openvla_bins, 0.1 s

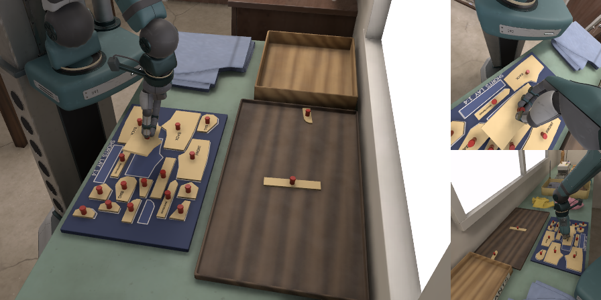R -179 -45 1014, -15 97 21, -2 -21 98, 7, tips 15 35 125, 24 57 125, 6 57 126. Base. Camera 738, 0 -74 -67

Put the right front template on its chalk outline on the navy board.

128 134 133 126 128 126 12 128 128 128 128 128 128 128 128 128 128 128 128
